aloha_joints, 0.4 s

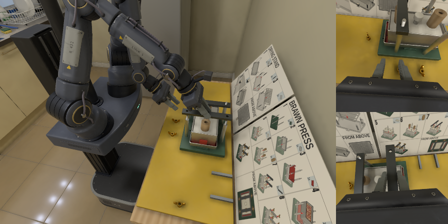R joints -72 50 -63 109 38 19 169, 526 -53 197, 59 1 -81, 1 -100 -1, 26. L joints -53 44 -17 143 49 -42 169, 377 70 100, 71 1 -71, 1 -100 0, 34. Torso joints 541. Base. Camera 514 -540 665, -20 69 -70, 97 24 -5
[-0.931, 0.760, -0.294, 2.498, 0.852, -0.740, 2.942, 0.31, -1.254, 0.876, -1.104, 1.899, 0.671, 0.325, 2.958, 0.23, 0.541, 0.000, 0.000, 0.000]

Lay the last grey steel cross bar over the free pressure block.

[-0.933, 0.757, -0.294, 2.499, 0.853, -0.739, 2.941, 0.31, -1.251, 0.882, -1.105, 1.901, 0.693, 0.323, 2.938, 0.00, 0.541, 0.000, 0.000, 0.000]
